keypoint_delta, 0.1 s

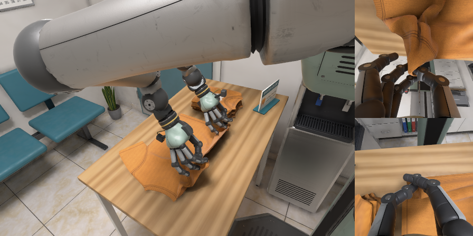R 152 546 657, 54 76 -36, -55 -1 -83, 0, tips 0 0 141, 23 -12 140, 0 13 151, -23 49 147. L 22 499 418, 48 82 -32, 56 0 83, 0, tips 0 4 141, 23 -41 146, 0 -12 149, -23 12 141. Base. Camera 618, -5 61 79, 100 8 0

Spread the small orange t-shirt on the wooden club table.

R501500500t500513492i500500500m500473488r500500500 L498500495505499510507499508t500486492i500500500m500522491r500500500 B500500500
